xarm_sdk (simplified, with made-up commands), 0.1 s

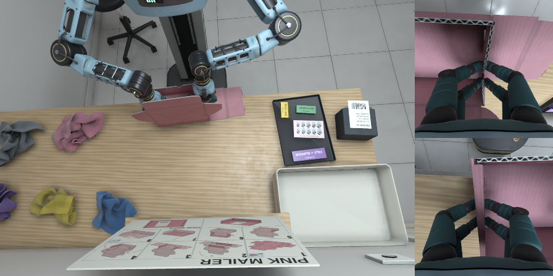R 409 -104 838, 1 0 -100, -5 100 0, 3, tips 18 -13 127, 19 6 126, -19 6 126, -19 -12 127. L 400 114 852, 20 2 -98, -10 99 0, 0, tips 18 5 129, 19 -7 126, -19 -7 131, -19 5 129. Base. Camera 830 186 1793, -27 -7 -96, 3 100 -9
right.set_servo_cartesian([409.1, -103.8, 838.1, -179.8, 0.4, -177.0])
right.set_gripper_position(19)
right.move_thumb(18.4, -13.0, 126.7)
right.move_index(18.6, 5.7, 125.8)
right.move_middle(-18.6, 6.3, 126.0)
right.move_ring(-18.6, -12.3, 127.2)
left.set_servo_cartesian([399.6, 114.0, 851.6, -179.9, 11.9, -174.2])
left.set_gripper_position(0)
left.move_thumb(17.9, 5.1, 128.9)
left.move_index(18.6, -6.9, 126.0)
left.move_middle(-18.6, -6.9, 130.6)
left.move_ring(-18.6, 5.0, 129.3)
base.move(0.0, 0.0, 0.0)

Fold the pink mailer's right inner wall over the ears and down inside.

right.set_servo_cartesian([410.1, -103.7, 835.7, -179.8, 0.2, -176.7])
right.set_gripper_position(0)
right.move_thumb(18.5, 8.0, 115.6)
right.move_index(18.6, -24.1, 102.8)
right.move_middle(-18.6, -24.6, 102.0)
right.move_ring(-18.6, 22.6, 103.1)
left.set_servo_cartesian([398.4, 112.9, 846.4, -179.9, 11.8, -173.9])
left.move_thumb(18.8, -21.6, 110.0)
left.move_index(19.6, 25.3, 101.7)
left.move_middle(-17.6, 34.9, 91.8)
left.move_ring(-17.6, -34.2, 95.1)
